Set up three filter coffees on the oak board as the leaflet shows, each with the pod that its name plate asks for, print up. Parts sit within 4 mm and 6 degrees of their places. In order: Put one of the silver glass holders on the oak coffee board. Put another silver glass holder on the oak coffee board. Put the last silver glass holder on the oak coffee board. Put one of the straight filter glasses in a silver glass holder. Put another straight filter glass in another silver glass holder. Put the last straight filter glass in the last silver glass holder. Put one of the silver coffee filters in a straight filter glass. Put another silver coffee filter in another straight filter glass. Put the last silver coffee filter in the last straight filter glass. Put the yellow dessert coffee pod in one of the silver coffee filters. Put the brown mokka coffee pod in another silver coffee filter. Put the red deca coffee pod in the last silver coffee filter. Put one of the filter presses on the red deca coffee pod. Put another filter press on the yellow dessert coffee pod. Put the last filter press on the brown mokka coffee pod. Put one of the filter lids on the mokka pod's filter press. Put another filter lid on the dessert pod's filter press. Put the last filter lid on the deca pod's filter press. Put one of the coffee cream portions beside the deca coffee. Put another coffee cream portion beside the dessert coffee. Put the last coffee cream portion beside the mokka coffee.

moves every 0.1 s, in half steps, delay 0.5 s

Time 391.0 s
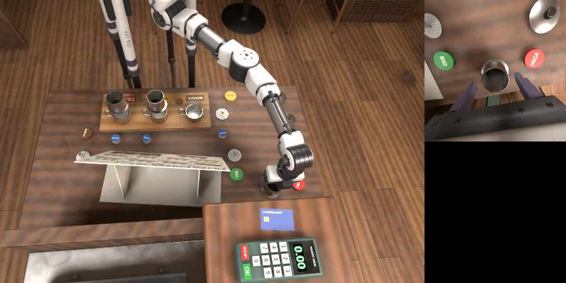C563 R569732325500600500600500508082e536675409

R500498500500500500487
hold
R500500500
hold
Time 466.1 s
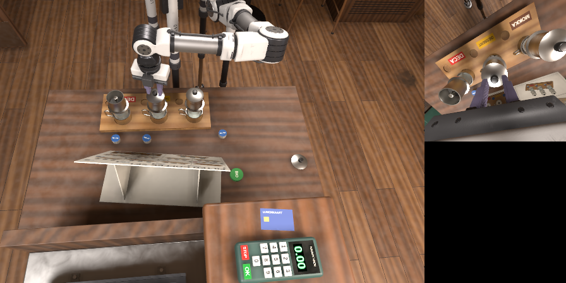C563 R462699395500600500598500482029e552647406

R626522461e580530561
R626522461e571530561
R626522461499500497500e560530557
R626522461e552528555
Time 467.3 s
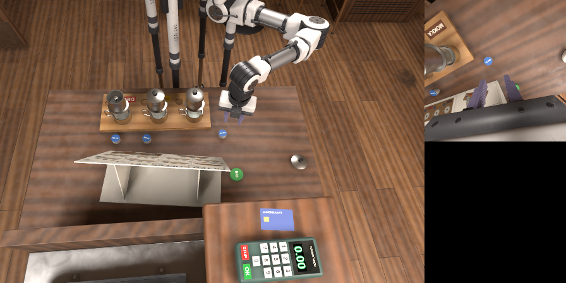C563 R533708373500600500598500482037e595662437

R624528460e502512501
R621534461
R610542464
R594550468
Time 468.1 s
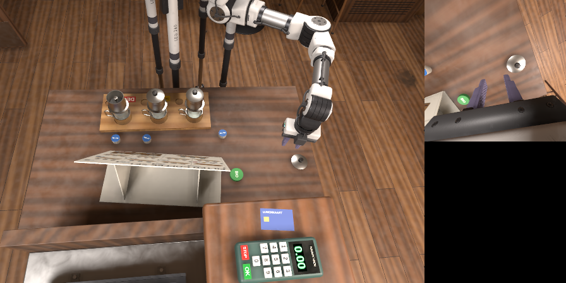C563 R589720356499600500598501482037e600671444

hold
R498500499
R500502500
R497512501e501500498
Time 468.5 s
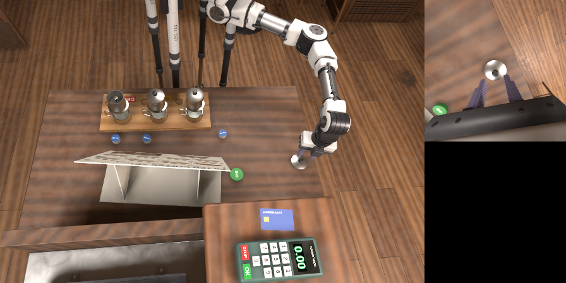C563 R600730352500600500598500482037e599676442

R496524500e501506498
R497536501e501512498
R499542502500500500488
R500534500
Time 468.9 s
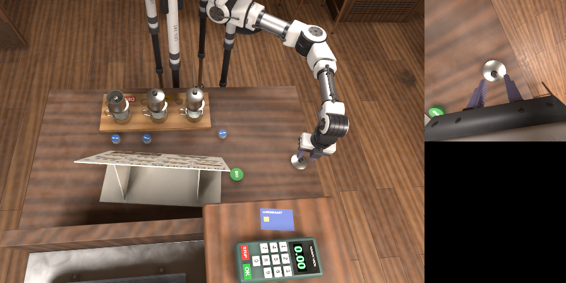C563 R600731352500600500598500482037e599676442

R498524499
R500512500
R500504500
hold
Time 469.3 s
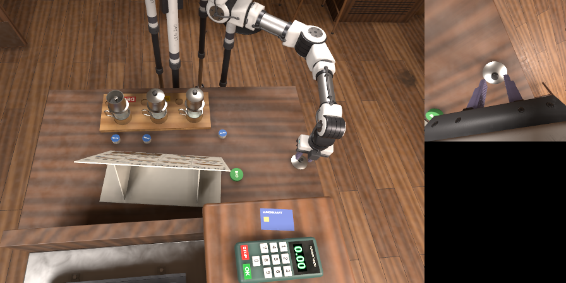C563 R599735352500600500598500482037e599677442

R500500500500500500486
R500500500
hold
hold
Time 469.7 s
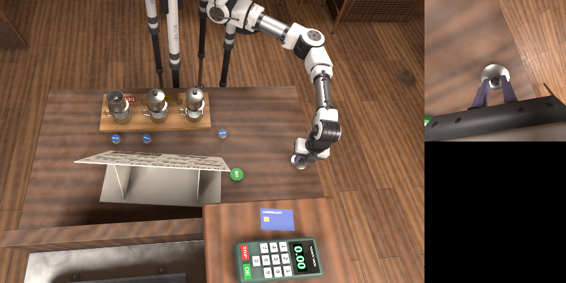C563 R599741352500600500598500482025e599680442

R500500500500500500494
hold
hold
R497478501
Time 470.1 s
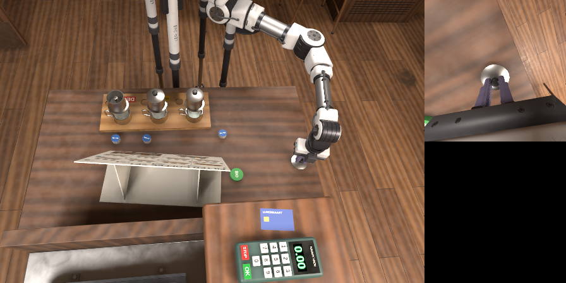C563 R599741352500600500598500482017e599680442

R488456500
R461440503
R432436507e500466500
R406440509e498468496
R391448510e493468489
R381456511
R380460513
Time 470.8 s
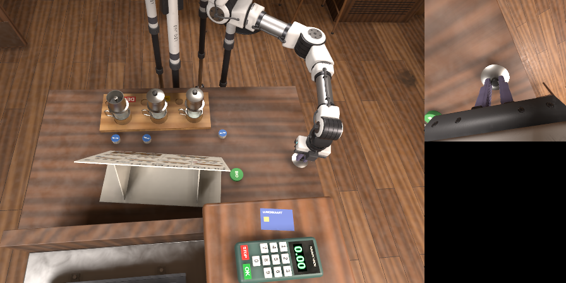C563 R596733352500600500598500482017e600677443

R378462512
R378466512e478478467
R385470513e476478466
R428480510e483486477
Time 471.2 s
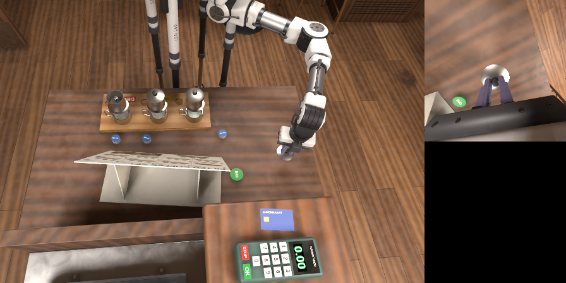C563 R578723354501600500598499482017e599672442

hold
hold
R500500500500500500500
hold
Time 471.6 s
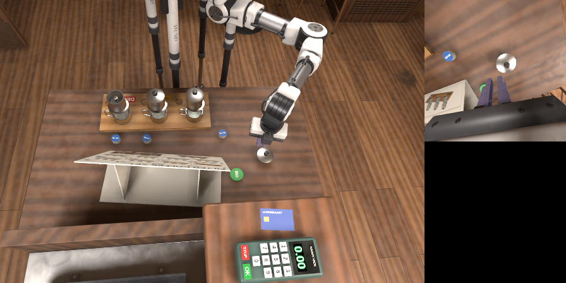C563 R552715356501600500598499482011e595668436

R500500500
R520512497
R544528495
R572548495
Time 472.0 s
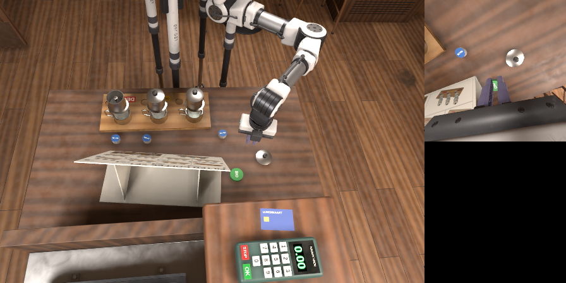C563 R546713357501600500598499482011e593666433

R589562493
R575564494e517532523
R544558495500500500527e510526515
R515538497500500500500e502514504
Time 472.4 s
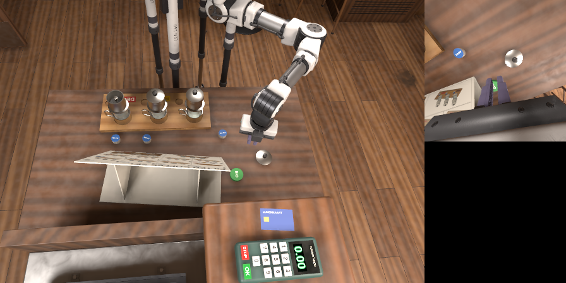C563 R549715357501600500598499482011e593667434

hold
hold
hold
hold
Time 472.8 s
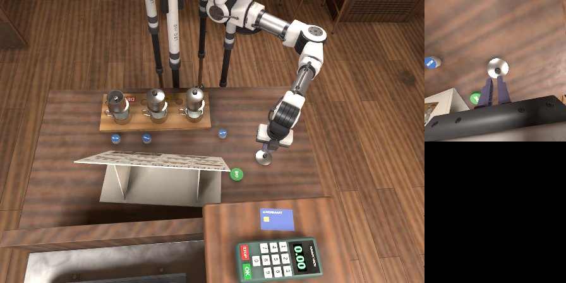C563 R564729356500600500598500482011e598675439

hold
R502500501
hold
hold
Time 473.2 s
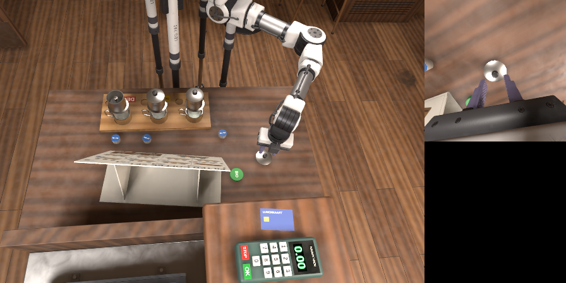C563 R565731355500600500598500482038e598675439

hold
R498512499
R498526499
R498538499
R498540499500500500488
R498534499
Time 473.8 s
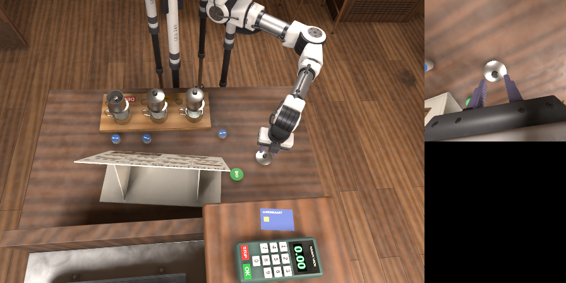C563 R565730356500600500598500482038e598675440

R500524500
R502514501
hold
hold
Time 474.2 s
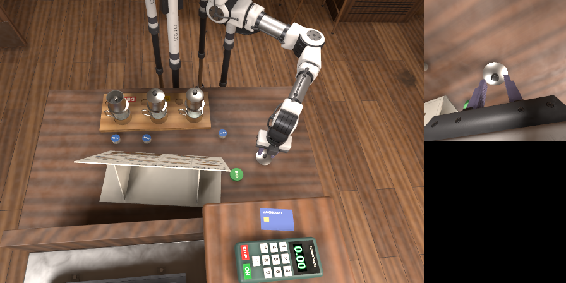C563 R565736356500600500598500482038e598678440

R498498499500500500486
hold
hold
hold
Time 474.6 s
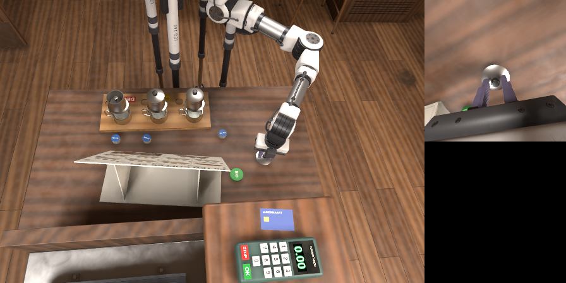C563 R565741356500600500598500482026e598681440

R502500501500500500494
hold
R500500500
hold
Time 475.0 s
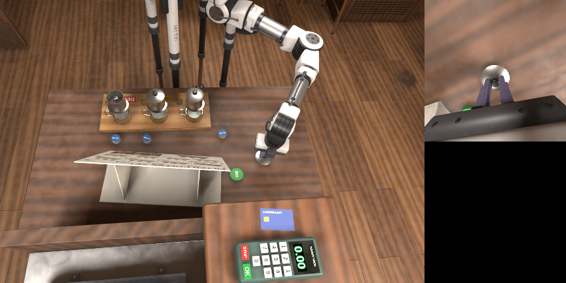C563 R564741356500600500598500482017e598681439

hold
R497476501e499482497
R488452500e499470497
R459434504e493466489
R427434507e487470479
R401434508e478466467
R388440510e472464461
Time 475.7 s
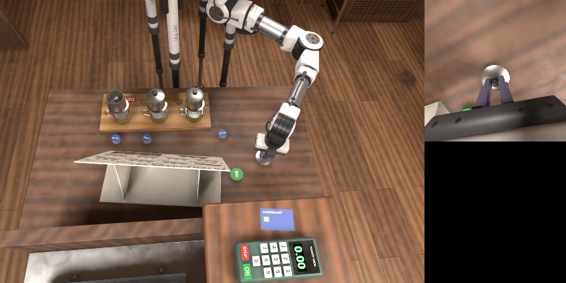C563 R565740356500600500598500482017e598680439

R380448513e466474455
R378450512e458476449
R376456512e453474448
R375458514e447470447
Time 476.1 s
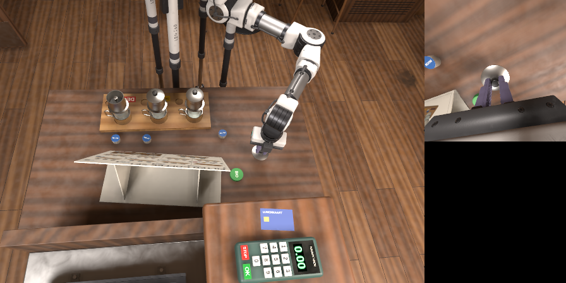C563 R557729356500600500598500482017e596675437

R375460519e441474446
R375460521e439474449
R377462527e435476452
R378464529e428476452
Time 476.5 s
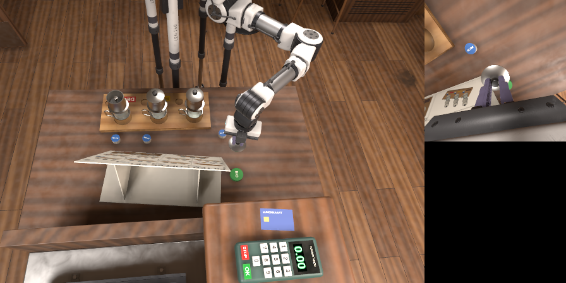C563 R529716359501600500598499482017e586667425

R377468534e425472458
R376470536e423474461
R378472541499500502500e419478464
R379474547e415478468
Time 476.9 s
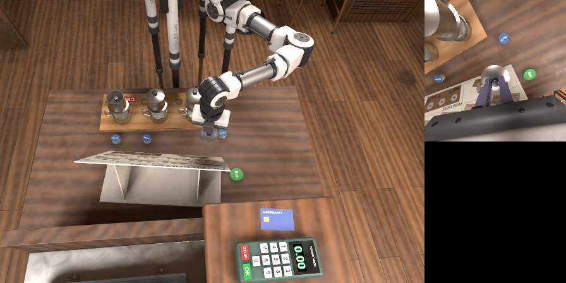C563 R506708362501600500598499482017e577662416

R379476551e410478472
R381478552e405480476
R382480555e402482482
R383484556501502503500e399484487
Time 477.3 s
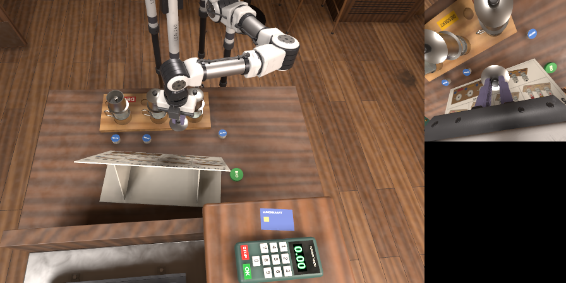C563 R481701369501600500598499482017e561656407

R387488553e401486492
R397496548e408492496
R427512535
R460522519
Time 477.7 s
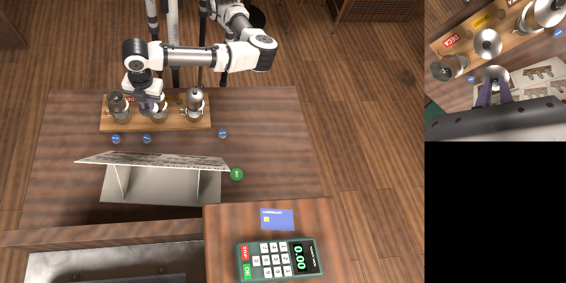C563 R452696380501600500598499482017e536651400

R484518507
hold
hold
hold
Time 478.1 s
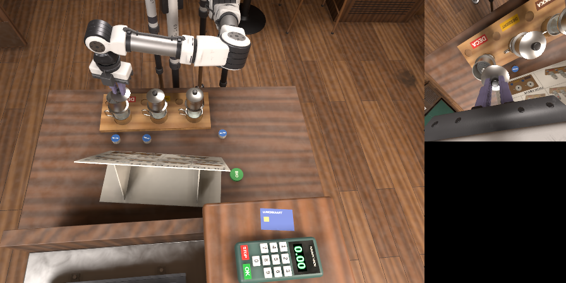C563 R430694391500600500598500482017e517649399

R501514498
R503528499
R503532499
R501526498
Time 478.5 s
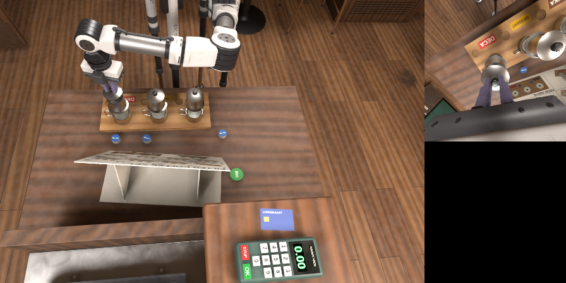C563 R427697392500600500598500482017e516650398

R500514500
hold
R500500500
hold
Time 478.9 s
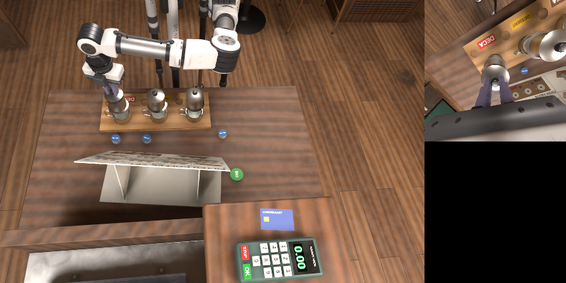C563 R427702392500600500598500482017e517653398

R500500500500500500513
hold
hold
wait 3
R500496500
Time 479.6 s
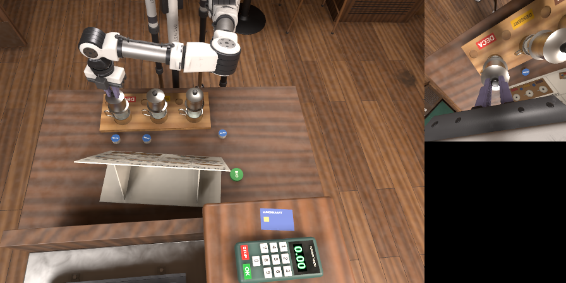C563 R427704392500600500598500482017e517654397

R501480498
R498464495e494478506
R496472475500506500500e493484505
R492496454500514500500
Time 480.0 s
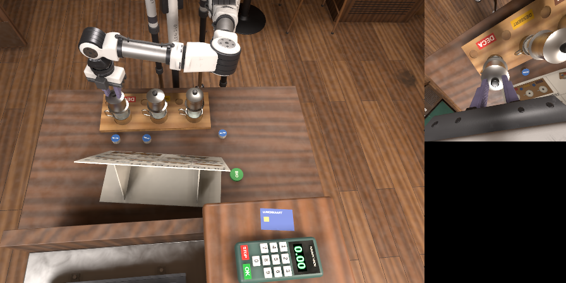C563 R427703392500600500598500482030e517654397

R488528429501524498500
R486554416500534500500
R489580422500542500500e480548491
R492596438498544499522e486552492
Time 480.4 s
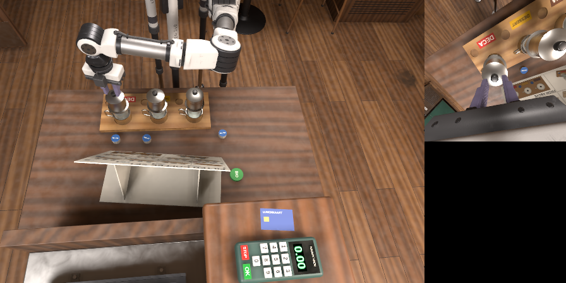C563 R427698390500600500598500480030e516651398

R494606458497542501500e489552491
R495606476497536501500
R497588489499524502500
R499562497500514500500
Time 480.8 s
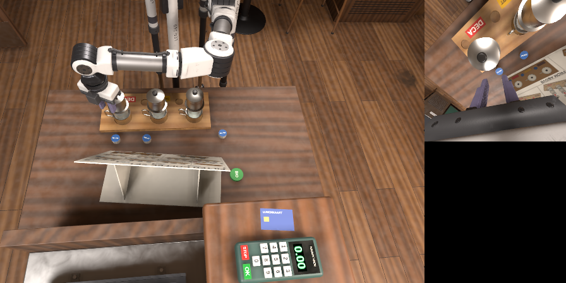C563 R424706376500600501593500462030e512656397

R501532498
hold
hold
hold
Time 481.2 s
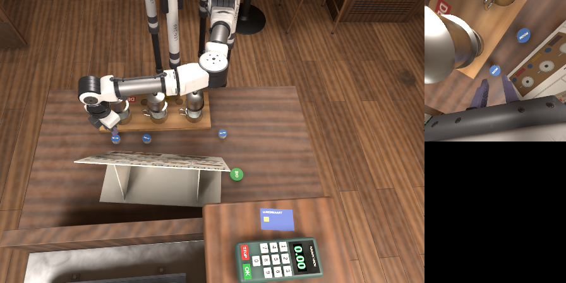C563 R423727369500600500579500438036e510667395

hold
hold
R499512502
R499526502
R499538502
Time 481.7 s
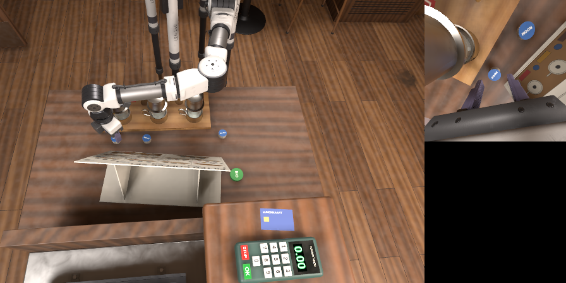C563 R423733369500600500576500435052e510672395

R498538499500500500488e502512501
R500534500
R500522500
R500512500
R500504500
hold
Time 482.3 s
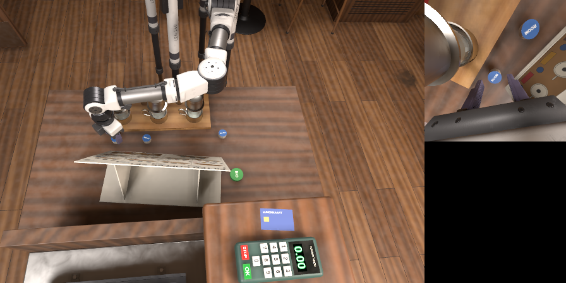C563 R423738369500600500576500435052e509675395

R500500500500500500485
hold
hold
hold
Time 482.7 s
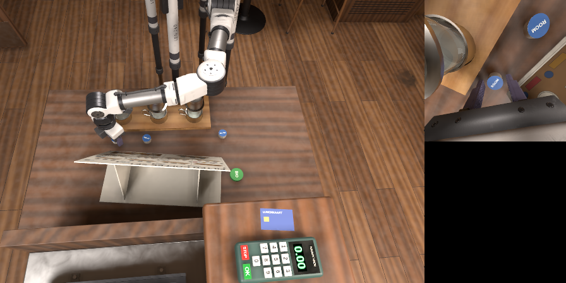C563 R423743369500600500576500435040e509676395

R500500500500500500494
hold
hold
R500474500500498500500
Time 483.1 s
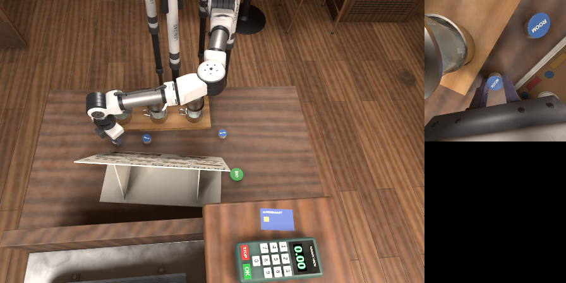C563 R423743369500600500576500435030e509676395

R499442502500492500500
R492408509499480502500e495450502
R483390518500470500500e487440506
R466396531500464500500e467444509
R451418546500462500500e456458512
R440444569502458501500e451468514
R438464589502452501500e453476515
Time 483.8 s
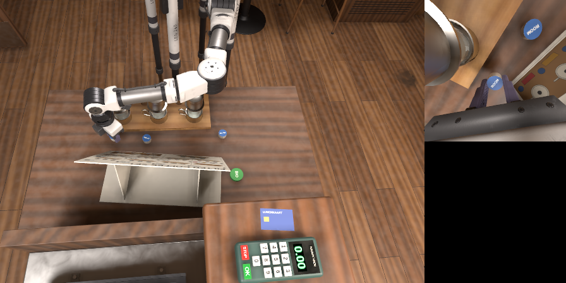C563 R423735369500600500579500438030e509674395

R461478605500450500500e473478510
R490488611500452500500e498484503
R509512597502458501500e513494498
R515540575503464499500
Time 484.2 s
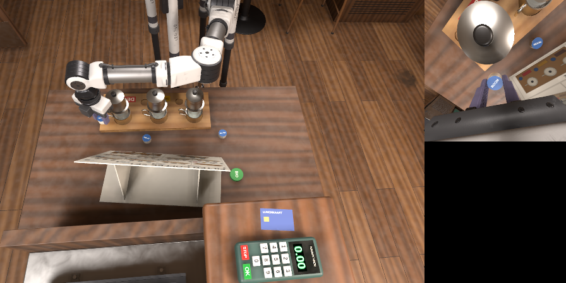C563 R413714379500600500594500465030e502661397

R514576549503468499500
R508598530502470501500e505540491
R506592515502478501500
R502566504500488500500
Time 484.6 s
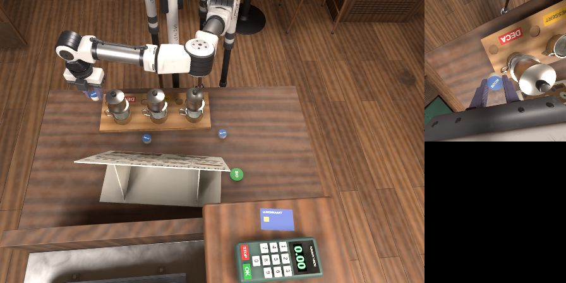C563 R409711398500600499600500495030e498658399

R500536500
hold
hold
hold
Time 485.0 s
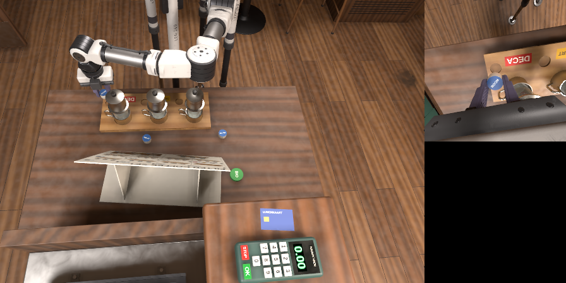C563 R411727408500600500598500518030e500663397

R502512501
R503524502
R503528502
R502522501
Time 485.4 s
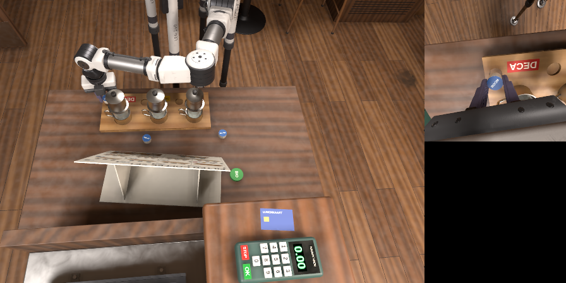C563 R411734408500600500598500521030e500667397

R499514502
hold
hold
hold
R501500498500500500513
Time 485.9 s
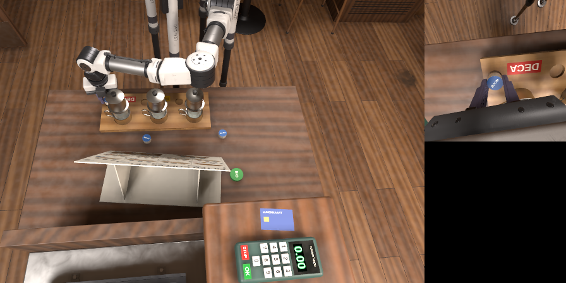C563 R411738409500600500598500521030e500669397

hold
R500500500
hold
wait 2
R500486500e502486501
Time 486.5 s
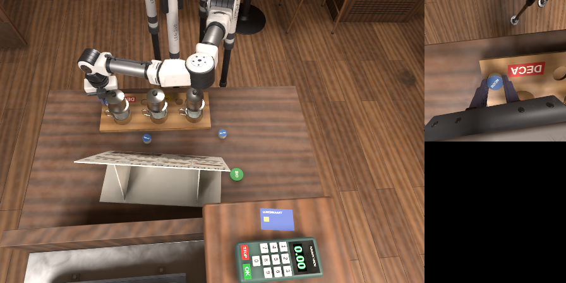C563 R411740409500600500598500521030e500671397

R500464500e503472502
R503432499500496500500
R504404498500494500500
R508388493500492500500e512444507
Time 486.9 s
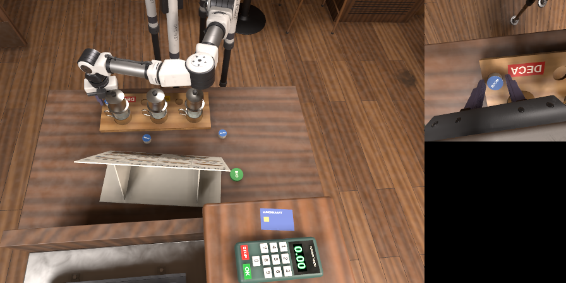C563 R411739409500600500598500521043e500671397

R514384487500490500500e518440508
R523390479500488500500e526446508
R535400471500488500500e533452507
R545418461500488500509e541462505
